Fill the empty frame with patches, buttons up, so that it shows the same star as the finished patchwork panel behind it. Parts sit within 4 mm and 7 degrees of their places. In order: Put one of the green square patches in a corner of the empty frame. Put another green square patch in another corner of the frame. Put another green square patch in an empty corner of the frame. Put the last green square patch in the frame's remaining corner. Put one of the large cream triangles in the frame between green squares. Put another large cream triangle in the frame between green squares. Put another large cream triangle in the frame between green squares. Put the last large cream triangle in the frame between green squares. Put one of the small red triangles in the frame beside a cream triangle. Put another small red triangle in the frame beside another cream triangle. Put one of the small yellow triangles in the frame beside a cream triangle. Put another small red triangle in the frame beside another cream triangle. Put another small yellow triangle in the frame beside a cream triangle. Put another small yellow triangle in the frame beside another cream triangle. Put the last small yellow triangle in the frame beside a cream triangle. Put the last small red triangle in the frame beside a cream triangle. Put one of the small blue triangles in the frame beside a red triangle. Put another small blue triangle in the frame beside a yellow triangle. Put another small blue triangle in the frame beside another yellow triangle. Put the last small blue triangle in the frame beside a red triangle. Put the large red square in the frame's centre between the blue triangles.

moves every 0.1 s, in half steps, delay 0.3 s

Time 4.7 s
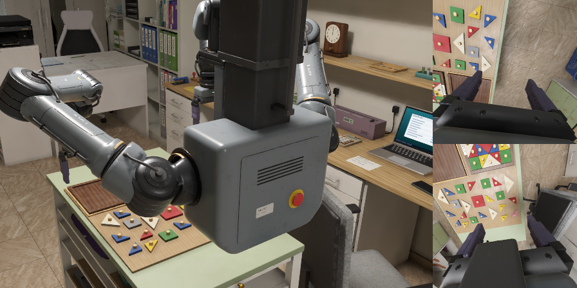C523 R493635620500600500582500558094e563557595 L399658557500600500418500442094e394571485

hold
R500496500 L500496500
R500488500e500488500 L500488500e500488500
R500478500e500478500 L500478500e500476500
R500470500e501468502 L501468502e500468500
R500460500e500462500 L500460500e500462500
R500450500e499456496 L500452500e502456499
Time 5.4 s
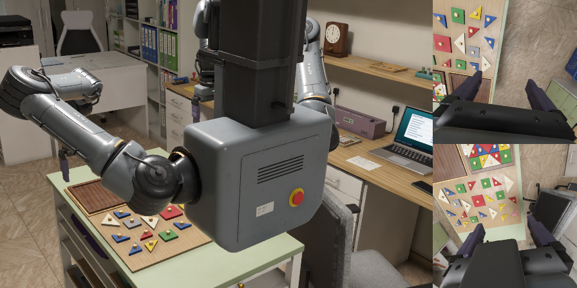C523 R493632620500600500582500558094e563554594 L399655557500600500418500442094e394568485

R500452500e499458496 L500454500e502458499
R500460500e500462500 L500460500e500462500
R500462500e500462500 L500462500e500462500
R500464500e500462500 L500464500e500462500
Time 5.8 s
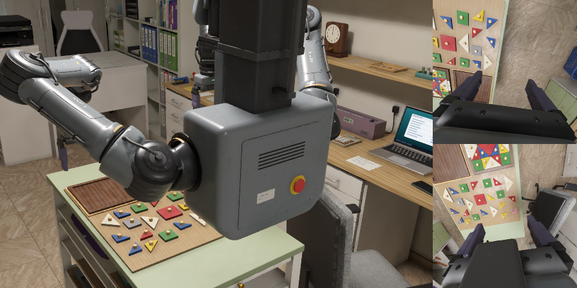C523 R493622620500600500582500558094e563545594 L399645557500600500418500442094e394559484

R500462500e500462500 L500462500e500462500
R500464500e500462500 L500462500e500462500
R500462500e500462500 L500460500e500462500
R500462500e500462500 L500462500e500462500
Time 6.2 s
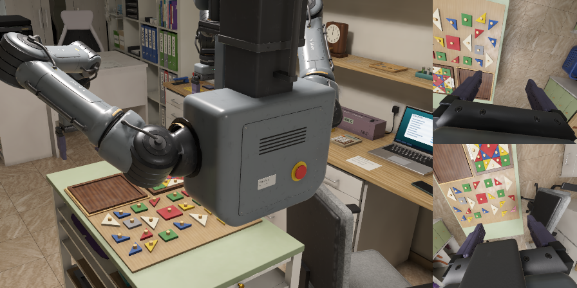C523 R493614620500600500582500558094e563536594 L399636557500600500418500442094e394551484

R500464500e501462502 L500466500e498464501
R500460500e500460500 L500462500e500460500
R500462500e500460500 L500462500e500460500
R500460500e500460500 L500460500e500460500
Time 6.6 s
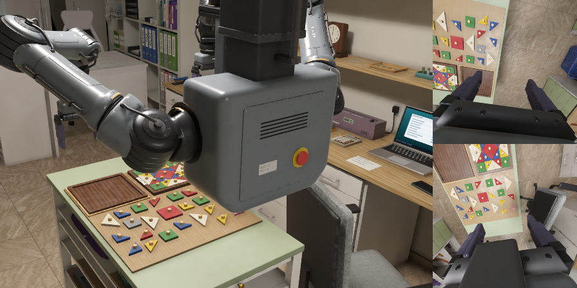C523 R493605620500600500582500558094e563527594 L399628557500600500418500442094e394542484

R500462500e500462500 L500462500e500462500
R498462501e500462500 L500462500e500462500
R500462500e500462500 L500460500e500462500
R500462500e501462502 L500462500e500462500
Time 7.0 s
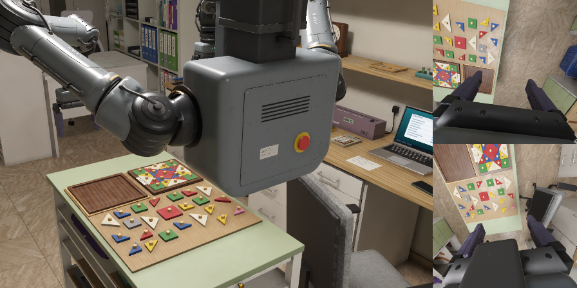C523 R493596620500600500582500558094e563519594 L399619557500600500418500442094e394533484

R500464500e501462502 L500466500e498462501
R500472500e501464504 L500472500e498464501
R500482500e501474504 L500480500e498474501
R500492500 L500490500
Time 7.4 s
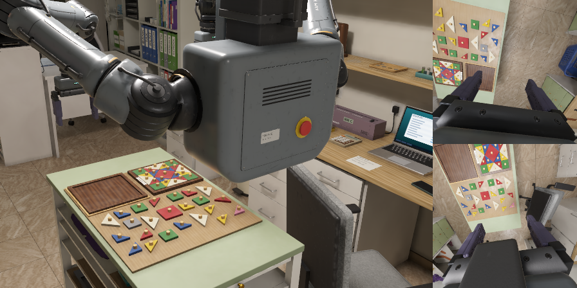C523 R493588620500600500582500558094e563510594 L399611557500600500418500442094e394524484

hold
hold
L500498500
hold
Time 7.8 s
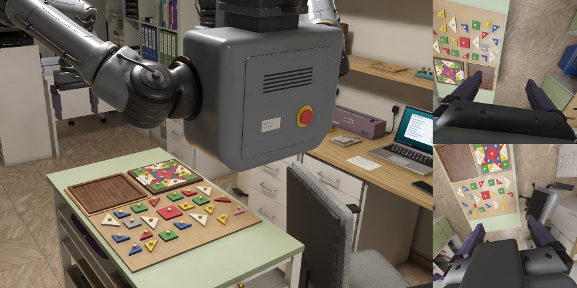C523 R493586620500600500582500558094e563507595 L399608557500600500418500442094e394521485

hold
R500498500 B502499496
B505497486
B508494475
B512491464
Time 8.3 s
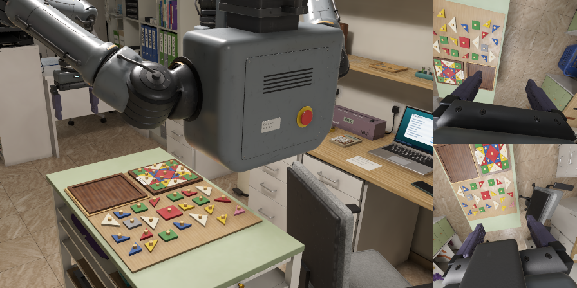C523 R493586620500600500582500558094e564507595 L399608557500600500418500442094e394521485

B516489454
B518487446
B520485438
B522483432
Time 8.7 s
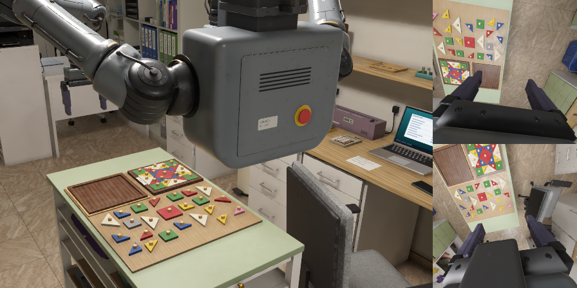C523 R505585627500600500587500550094e575507596 L406608573500600500413500450094e394521505

B524482428
B525482425
B525482424
B525481425
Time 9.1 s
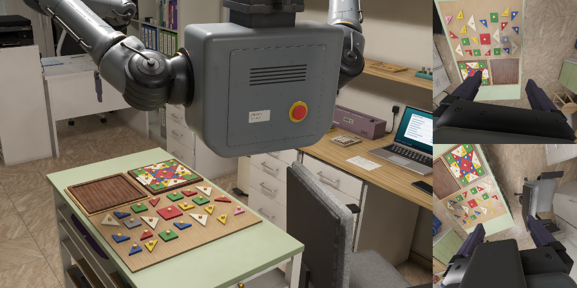C523 R534585639500600500595500532094e597507594 L426608605500600500405500468094e402521543

B524481427
B523483431
B521485436
B519486443
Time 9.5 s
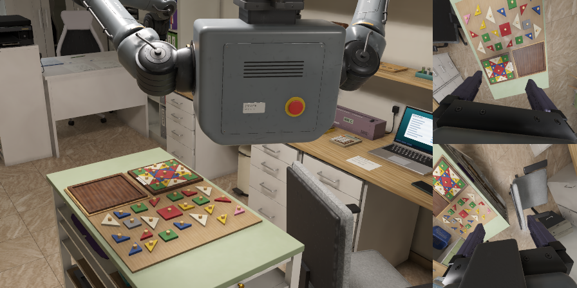C523 R570585645500600500600500509094e621507587 L457608638500600500400500491094e419521583

B516488452
B513491462
B509494472
B506496482
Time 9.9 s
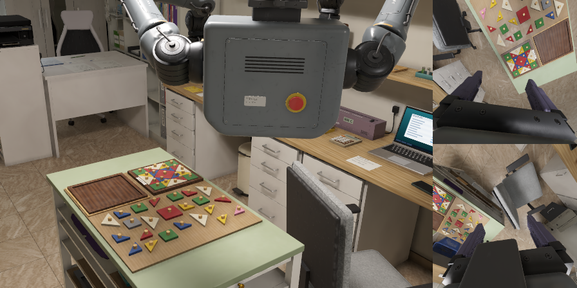C523 R600585644500600500599500490094e638507578 L488608659500600500401500510094e439521610

hold
hold
hold
hold
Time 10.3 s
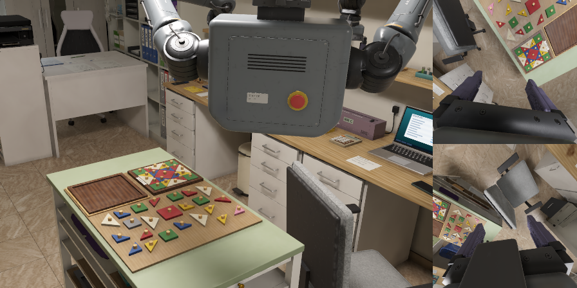C523 R612585642500600500598500482094e643507574 L502608665500600500402500518094e446521618

hold
L500502500
L499506498
L501514497499502498500
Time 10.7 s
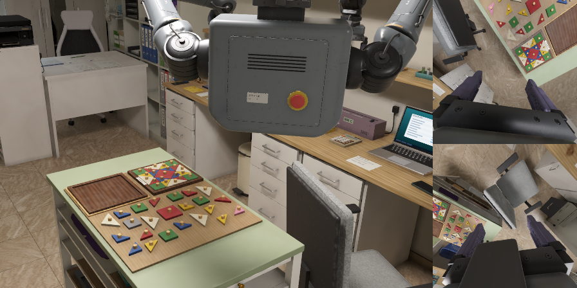C523 R612585642500600500598500482094e643507574 L501608665500600500402500518094e446521618

L500526496496504495500
L500536494495506493500e482532509
L500546489495508491500e476542511
L501554487494508489500e474548510
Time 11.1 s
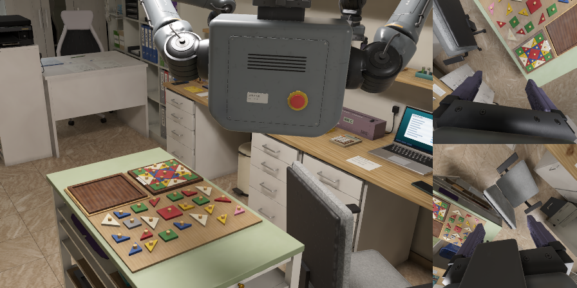C523 R612585642500600500598500482094e643507574 L501611664502600499402502519094e445523619

L501562485496508489500e469554508
L497568480496508489500e464560505
L495574476495508487500e460566500
L492578473494506485500e457570495
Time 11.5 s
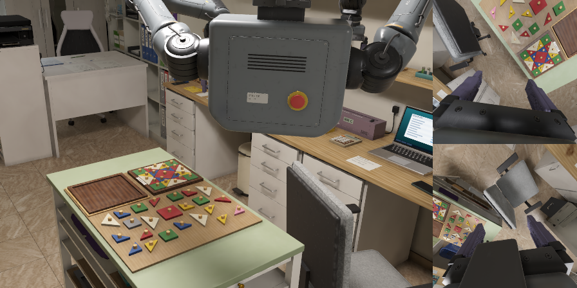C523 R612585642500600500598500482094e643507574 L501623661509599494404510525094e439534621

L488582468496504484500e455570487
L483582466499504485500e452572480
L477582462499502485500e448578470
L471582457499500487500e446570465
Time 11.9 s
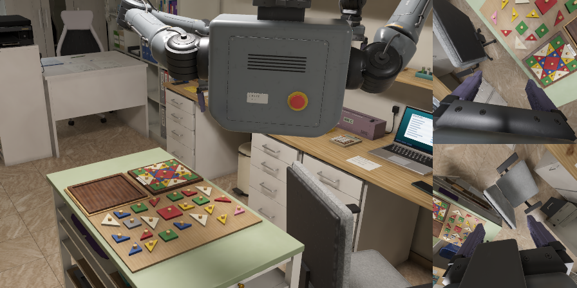C523 R612585642500600500598500482094e643507574 L499641655519598490407521529094e430549620

L464580456500498489500e450562457
L457578454502496493500e451560450
L447574450502496495500e451554444
L442570447504496499500e450542436
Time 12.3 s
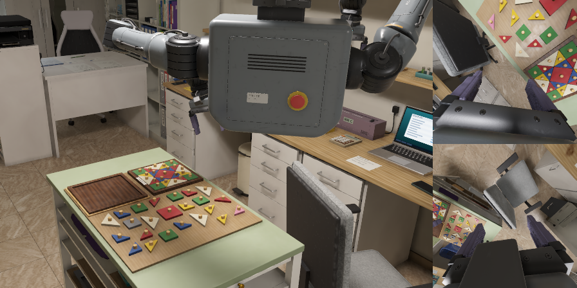C523 R612585642500600500598500482094e643506574 L493659646528595489409530529094e419565612

L435564448505494502500e454532434
L430556445504494505500e457522433
L423550444503494507500e459512430
L421544444504494509500e464502434
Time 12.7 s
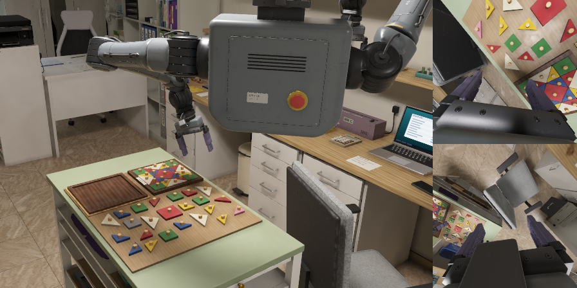C523 R612585642500600500598500482094e643507574 L480675635530595493409531527094e408574599

L419538445505496513500e468492439
L420530447505498513500e472484442
L421522449503498514500e479482450
L424514452502500516500e481478456
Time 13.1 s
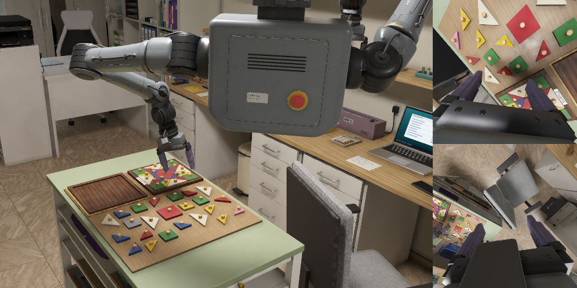C523 R612585642500600500598500482094e643507574 L463685622523597497406523524094e400575584

L430510456502500516500
L438506459501500515500
L444502466501502513500
L453500473502502512500
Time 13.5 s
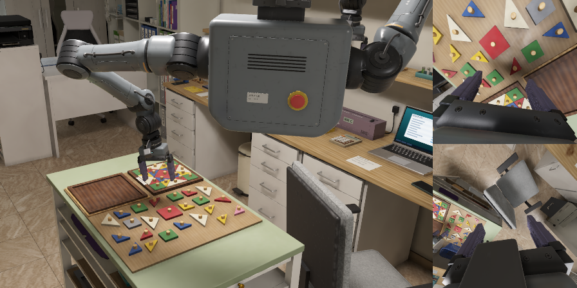C523 R612585642500600500598500482094e643507574 L445689611511599499403511524094e396571574

L461500476502502510500
L471498481498502507500
L481498490500500504500
L492500495
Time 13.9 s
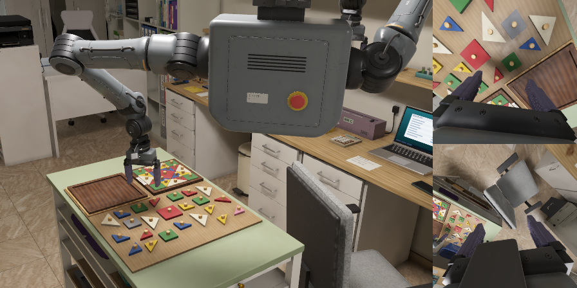C523 R612585642500600500598500482094e643507574 L435689605502600500403502525094e394566568

L497500497
hold
hold
hold
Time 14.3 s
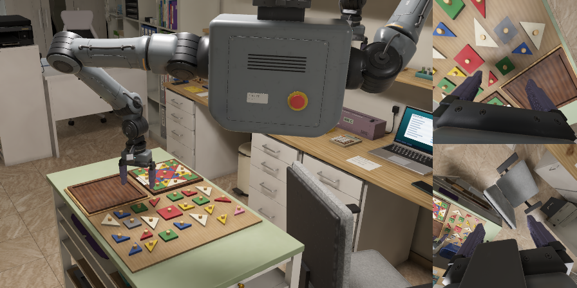C523 R612585642500600500598500482094e643507574 L432689603500600500403500525094e394565567

L500530500501502502460
L500558500499502503460
L502568499498500501460
L498560501
L498536501
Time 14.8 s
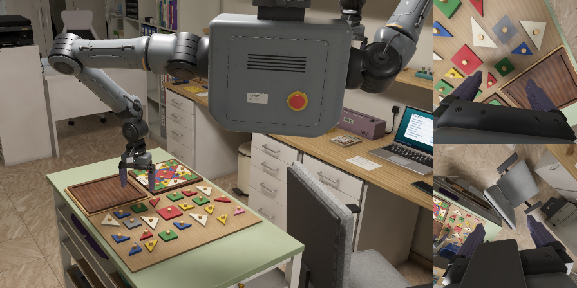C523 R612585642500600500598500482094e643507574 L432695603500600500403500526094e394569571

L500512500502500499460
L500500500502500499460
L499498498500500500473
hold
